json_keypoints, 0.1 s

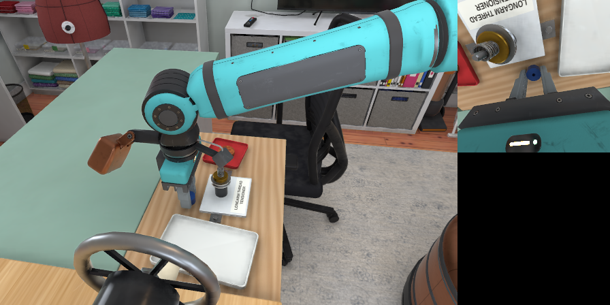R 876 455 766, 0 0 -100, -35 94 0, 27. Camera 587 770 1242, 39 -65 -65, -87 -50 -2
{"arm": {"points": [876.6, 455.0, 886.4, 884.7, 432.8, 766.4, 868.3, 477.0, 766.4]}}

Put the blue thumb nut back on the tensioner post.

{"arm": {"points": [876.5, 455.6, 888.1, 879.9, 445.9, 768.1, 872.8, 465.3, 768.1]}}
